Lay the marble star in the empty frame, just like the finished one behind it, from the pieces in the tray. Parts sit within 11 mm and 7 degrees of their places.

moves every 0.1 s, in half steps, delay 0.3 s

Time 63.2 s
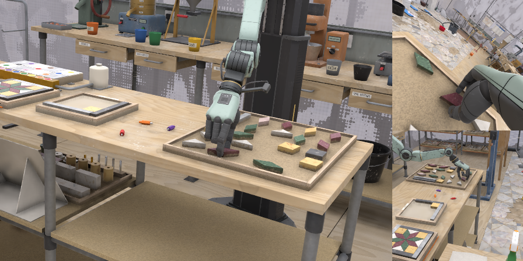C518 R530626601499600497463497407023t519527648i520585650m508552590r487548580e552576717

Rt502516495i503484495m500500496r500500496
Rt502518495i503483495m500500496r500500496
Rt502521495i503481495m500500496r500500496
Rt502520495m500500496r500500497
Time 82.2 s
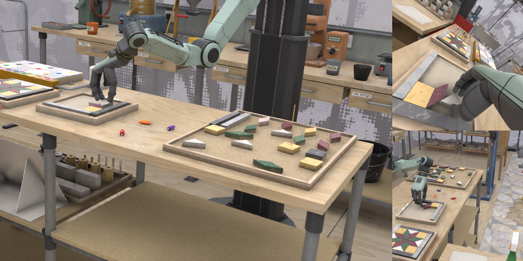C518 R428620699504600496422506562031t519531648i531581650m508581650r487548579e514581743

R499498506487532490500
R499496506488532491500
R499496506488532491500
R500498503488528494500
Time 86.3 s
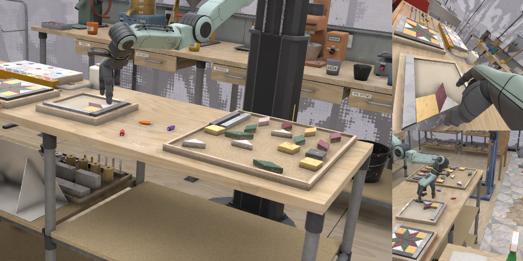C518 R431616690498600504468496595065t520501651i526615652m508554612r487548579e505557724

hold
R506498498500496500500t500508501i500497501
R517496492500486500500t500512501i500494501
R530496487500476500500t500514501i500491502
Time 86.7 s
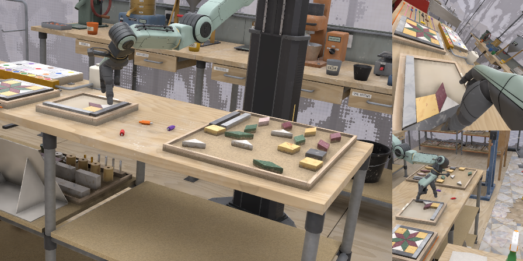C518 R431616690498600504468496595083t519487647i520625648m508553590r487548579e505557724

R542492482500468500500t500512500i500490500
R551490481500462500500t500511500i500490500
R557492479500458500500t500511500i500490500
R560492476500454500500t500511500i500490500
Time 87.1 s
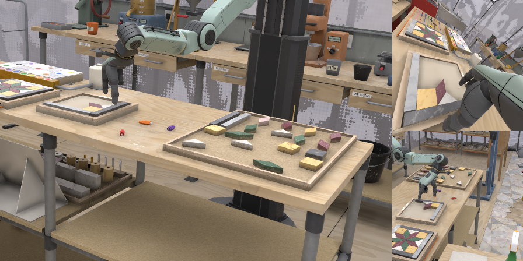C518 R436615688497600503456496590066t520501649i520617650m508553590r487548579e509563726

R562492475500452500500t500511500i500489500
R562494475500452500500t500510500i500489500
R560496476502452499500t500509500i500489500
R560496476502452499500t500501500i500489500
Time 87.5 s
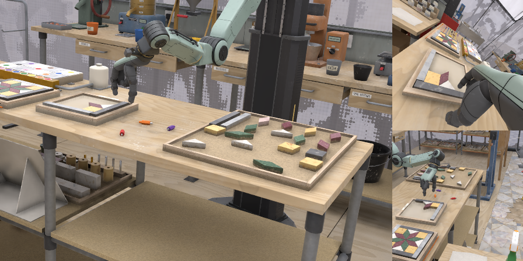C518 R449613683496600502429496570045t520514649i520603650m508553590r487548579e522578731

R560496473499452498500t500502500i500495500
R560498473499452498500t500498500i499500500
R560500476500452500500t500505499i500496499m500500499
R560500476500452500500t499500500i500499500m500499500
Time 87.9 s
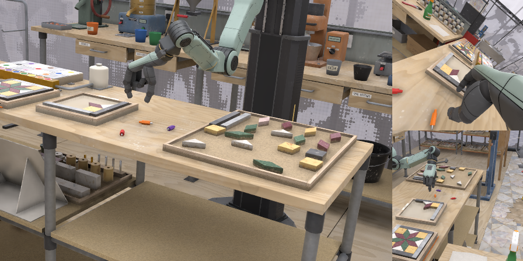C518 R460612678496600502410496543030t520523649i520591650m508553590r487548579e533587737

R560500476499454498500t499500500
R560502476499454498500t500507499i500493499m500500499r500500499
R560502476499452498500t500501500i499500500m500501500r500500501
R560500476499452498500t501503500i500498500
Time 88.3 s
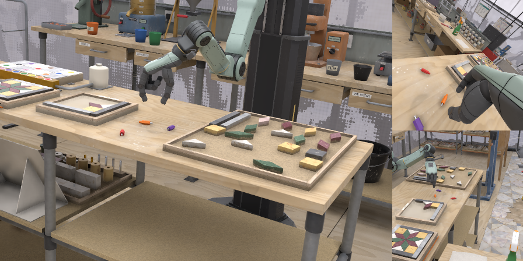C518 R476612672496600500400496503027t519524649i520588650m508552589r487548579e541594744

R559500474500452500500t500498501i499502501m500500501
R559500474502452499500t500499500
R559500474500452497500
R560500476499454498500
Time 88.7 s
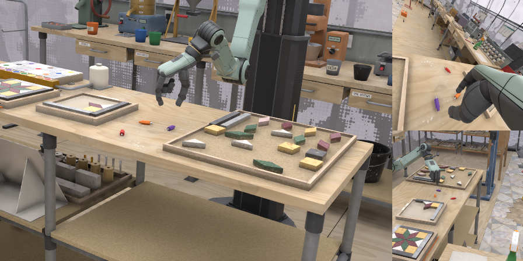C518 R489612666496600498406496466024t519527648i520586650m508553589r487548580e547598750

R560500476499454498500
R560502476499452498500
R559502474499452498500
R559502474500452497500
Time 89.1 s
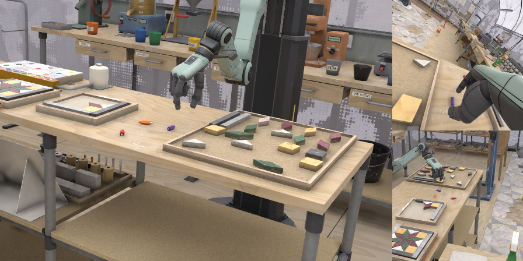C518 R501612661497600498421496438025t519526648i519587651m508552589r487548580e550600754

R560504473500452497500
R559506474499452498500
R560508476500452500500
R560510476502452499500
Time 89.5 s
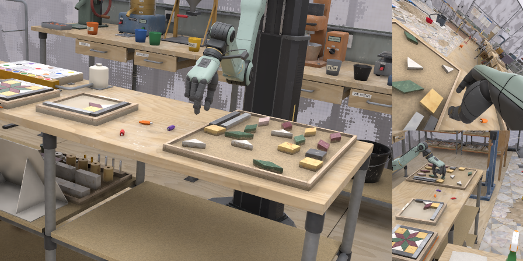C518 R516612655498600497453497412025t519525648i519587651m508552589r487548580e551600755

R559510474500454497500
R554512475499456498500
R551512478499458498500
R545510480500464497500
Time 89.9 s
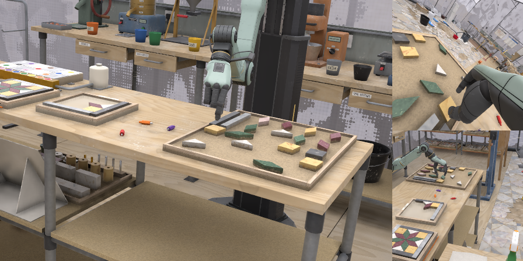C518 R530614650499600498489498401025t519525648i519587651m508552589r487548580e552600753

R536510485500470497500
R529510488500476500500
R521506491500484500500
R513502495499490498500
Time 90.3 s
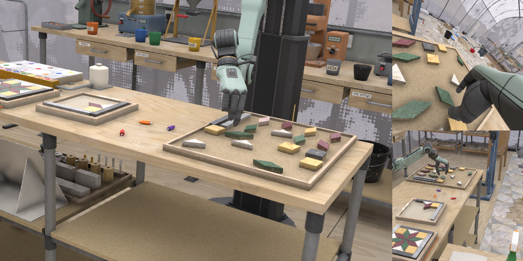C518 R541616645500600497519497402025t519525648i519587651m508552589r487548580e552598749

R508502497499494498500
hold
R501500502502498499500
hold
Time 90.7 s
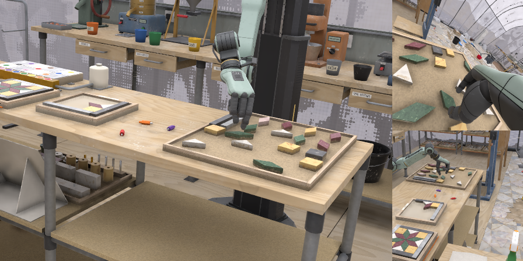C518 R545617643501600497530497405025t519525648i519587651m508552589r487548580e552597747

R500500500
hold
R500506500
R500518500
R498528501
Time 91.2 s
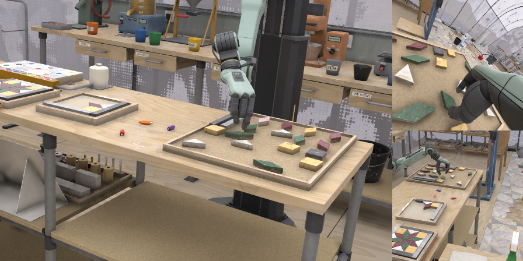C518 R545618643501600498531497405025t519525648i519587651m508552589r487548580e552597747

R498530501
R500528500
R500520500
R500512500
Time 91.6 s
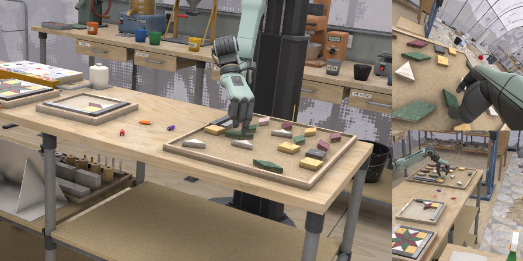C518 R545622643501600498531498405025t519525648i519587651m508552589r487548580e552598748

R500506500
R501504502
hold
R500500500
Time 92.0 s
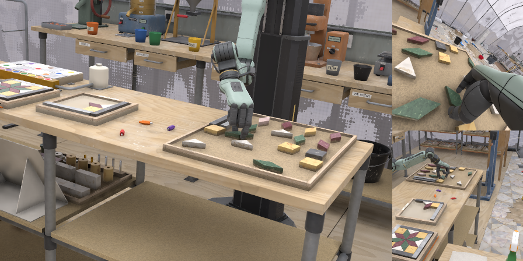C518 R545626643501600498531497405025t519525648i519587651m508552589r487548580e552598749

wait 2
Rt500502500i501495499
Rt500506500i501492499
Rt500509500
Rt500509500i500496500
Rt500503499i500496499m500500499r500500499
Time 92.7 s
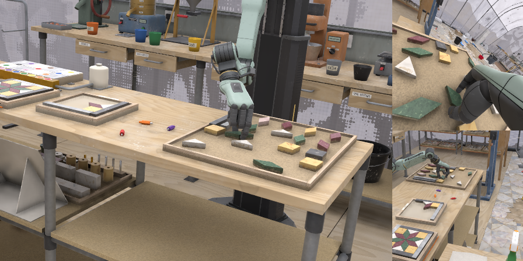C518 R545626643501600498531497405025t519526648i519586650m508552589r487548580e552599750

Rt501509497i502487497m500500497r500500497
Rt502516495i503480494m500500496r500500496
Rt502518495m500500496r500500496
Rt502519495i503481495m500500496r500500496
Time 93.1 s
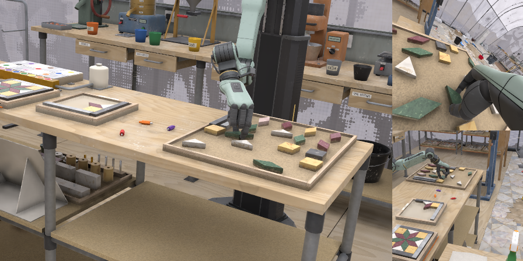C518 R545626643501600498531497405017t519531649i520583650m508552589r487548580e552598750

Rm500500496r500500497
Rm500500496r500500497
Rm500500496r500501497
R500490500
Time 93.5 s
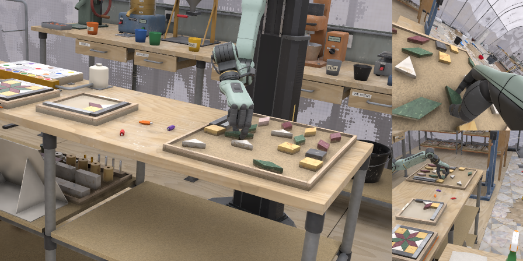C518 R545626643501600498531497405016t519531648i520580649m508552585r487548576e552599750

R500470500m500500496r500501497
R489452506
R459448519
R430456534m500502499r500501498
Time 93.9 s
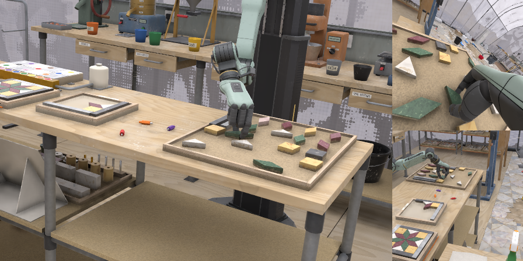C518 R545626643501600498531497405016t519531648i521580650m508552579r487549571e552598749

R408466544
R397476550
R392486554r500502499
R392492554
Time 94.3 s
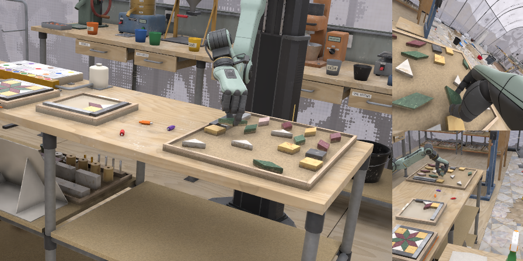C518 R537616647501600497531497405016t519531648i521580650m508553576r487550569e549597748

R391496552
R391498552
R392500554
R394498552
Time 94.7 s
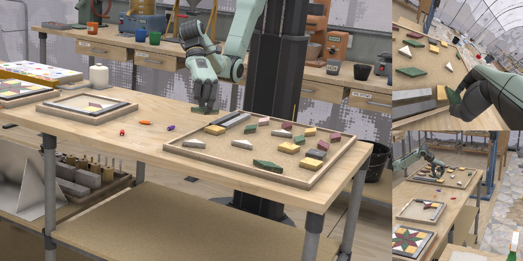C518 R517612657501600497531497405017t519531648i521580650m508554576r486552567e539597751

R392498554
R391500552
R394500552
R394500552501498502500
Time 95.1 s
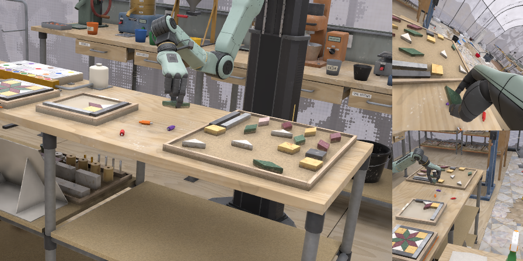C518 R493612669502600497531497405017t519531648i521580650m508554576r486552567e528594754

R394502552
R394506552
R397510550
R403514548
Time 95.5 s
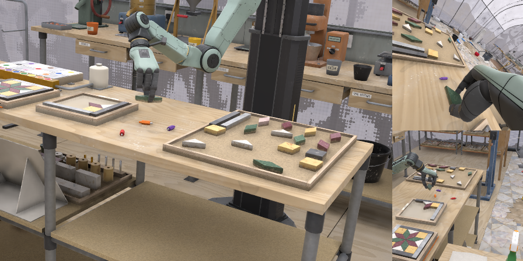C518 R466612682502600497532497405017t519531648i521580650m508554576r486552567e515589756

R412516543t503519495
R424518536
R438518531
R450516524
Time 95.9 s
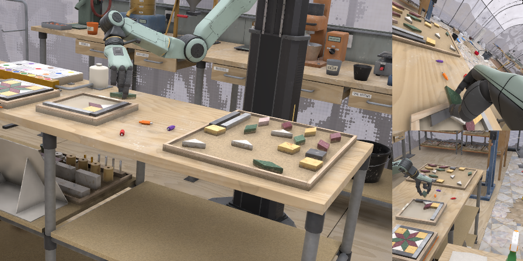C518 R443614694502600498533497405017t519531648i521580650m508554576r486552567e501580759

R465512517
R477508510
R487504505
hold
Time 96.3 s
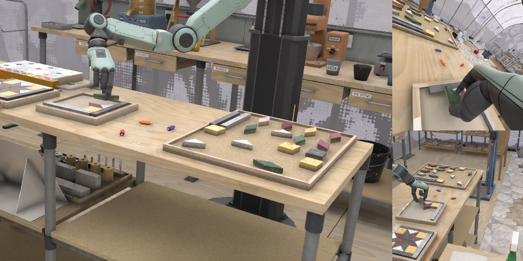C518 R428618701502600498532497405017t520531648i521580650m508554576r486552567e491571761

hold
hold
R500508500
R500518500500502503500
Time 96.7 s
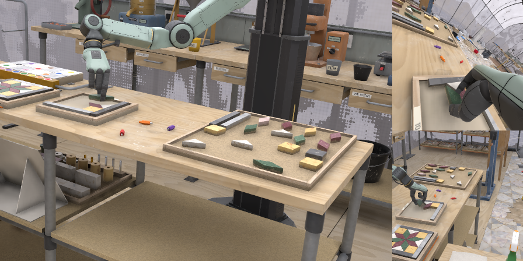C518 R424620702501600498532497405017t520531648i521580650m508554576r486552567e489569761

R500520500
R500518500
R500514500
R503510500
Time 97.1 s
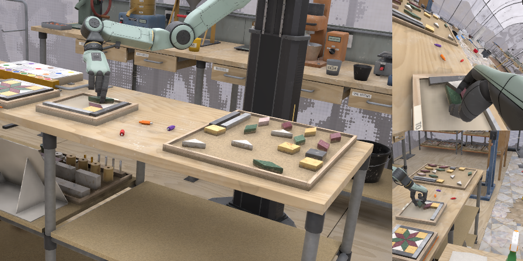C518 R424622702500600498532498405017t520531648i521580650m508554576r486552567e490570761

R501506502
R500502500
hold
hold
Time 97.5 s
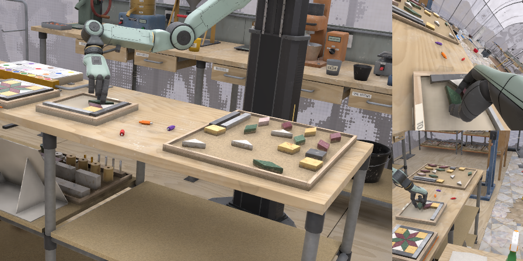C518 R424625702500600498532498405017t520531648i521580650m508554576r486552567e490570761

Rt501510498i501491498
Rt499500500i500499500
Rt500499500i500501500
hold
R500502500t501500500i500501500
Rt500499500
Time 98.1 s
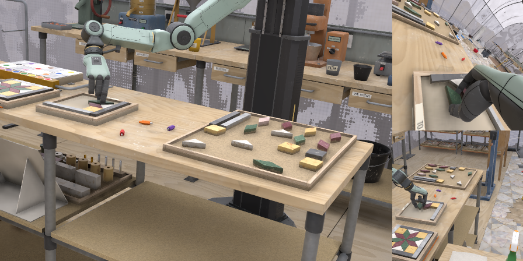C518 R424625702500600498532498405018t520530648i521580650m508554576r486552567e490570761

Rt500498500i500502500
hold
Rm500500501r500500501
Ri499501500m500499506r500498505
R501498502495500497500i499501500m500498509r500496508
R500494503488500494500m500498509r500497508
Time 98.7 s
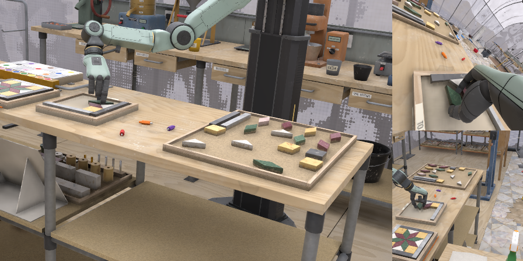C518 R424626702500600498532498405023t520527648i521584650m508554576r486552567e490570761

R497492505481500495500i500501500r500499507
R498492507477500493500r500500505
R498494507478500492500m500500503
R499494506479500493500
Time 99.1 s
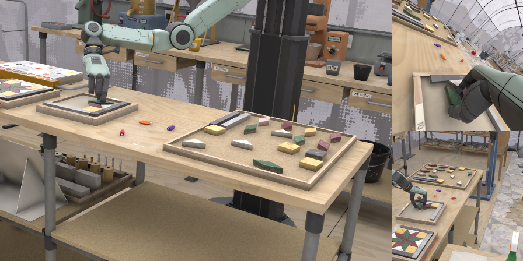C518 R424625702503600491532491406022t520527648i520585650m508552586r487548575e490570763

R502494499482500494500m500501502
R504498489488500494500m500501501
R505498481493500498500
R509498475t499500500
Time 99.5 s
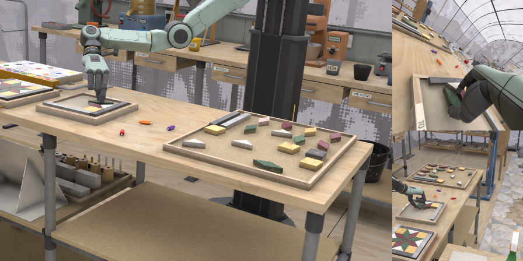C518 R424623703508597475530474408023t520527648i520586650m508552589r487549579e488570767

R508500478
R506500485
R504500492
R501500494
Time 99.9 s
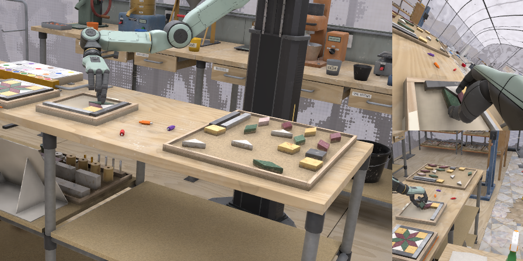C518 R426623698510595471530469410024t520526649i520586650m508552589r487549579e488569766

R500496497t500501500
R501488502
R500482503
R500478503
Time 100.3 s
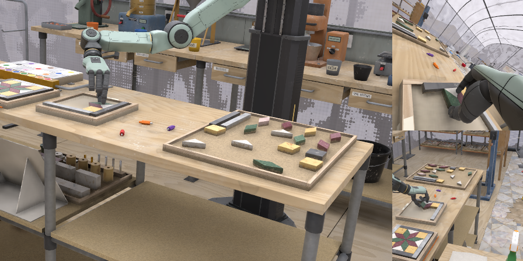C518 R426623697510595471530469410024t519526649i520586650m508552589r487549579e488569765

R500478500
R500482500
R500488500
R500492500
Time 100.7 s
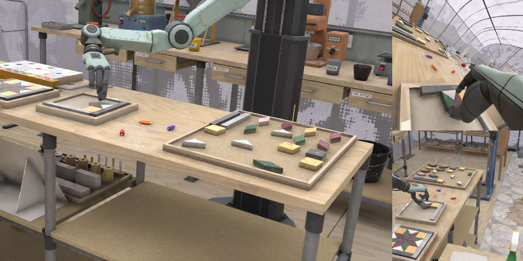C518 R426619697509595471530470410023t519527649i520586650m508552589r487549579e489570766

hold
hold
hold
R523494490501496502500t500496500i499504500
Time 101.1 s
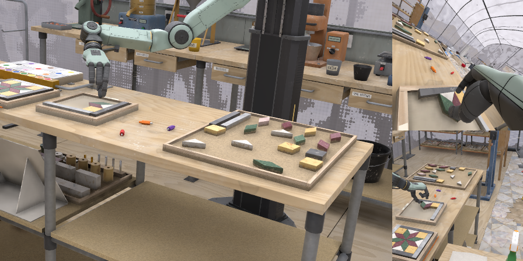C518 R426616697509595471530470410023t519527649i520586650m508552589r487549579e489570766

R547490479504492502500t500493500i499507500
R575488467507488502500t500491500i499508500
R594484457507484502500
R607486452507480502500i500503500
R611488451507480502500
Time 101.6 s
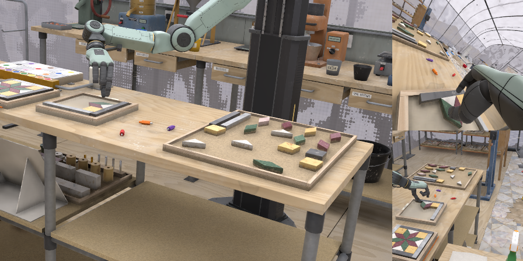C518 R431615695509596473533471410028t519524649i519589650m508552589r487549579e492573764

R616494450510480503500
R617498449510480503500
R619498448507478502500
R616498447507478502500
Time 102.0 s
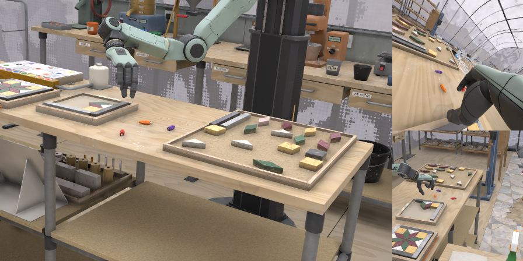C518 R451612687510597478544476413037t519518649i519594650m508552589r487549579e504582759

R615500449508480504500
R616502450506480505500
R616506450506480505500
R614508451506480505500
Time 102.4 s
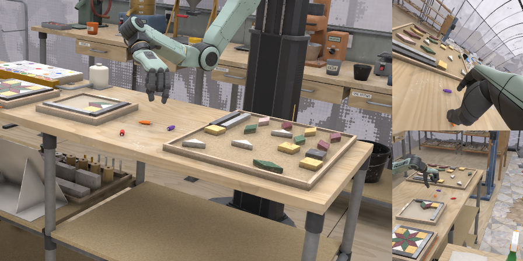C518 R480612674509599488559485421037t519517649i519595650m508552589r487549579e516588752

R604512454505482503500
R590516460505484503500
R578516467502486503500
R563514474501490502500
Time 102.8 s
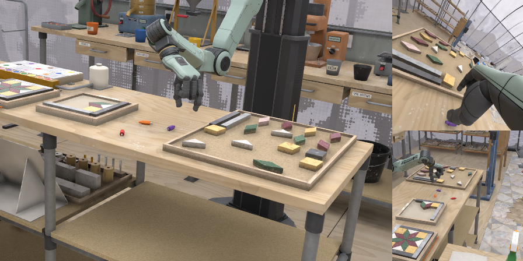C518 R505613663505600494571492430037t519517649i519595650m508552589r487549579e528590746

R545512480501492502500
R532508485501494502500
R517504492
R506502498
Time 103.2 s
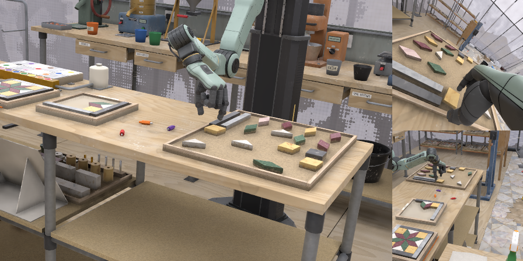C518 R522616657503600498578497438037t519517649i519595650m508552589r487549579e535590741

hold
R500498500
hold
hold
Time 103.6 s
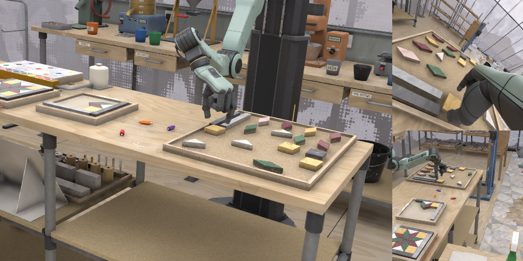C518 R527618654502600499580498440037t519517649i519595650m508552589r487549579e537590740

R500510500
R500520500
R500524500
R502524499
